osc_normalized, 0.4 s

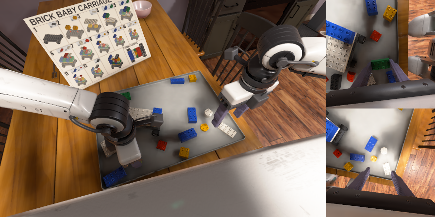R 320 -277 866, 1 0 -100, 16 -99 0, 76. L 298 40 800, 0 0 -100, -99 -14 0, 62. Base. Head -14 57. Camera 138 -17 1291, 53 -13 -84, -24 -97 0

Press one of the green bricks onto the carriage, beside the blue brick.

[0.000, 0.000, 0.000, 0.000, 0.000, 0.000, -0.19, 0.276, -0.154, 0.307, 0.006, -0.007, -0.321, 0.18, 0.000, 0.000, 0.000, 0.000, 0.000]
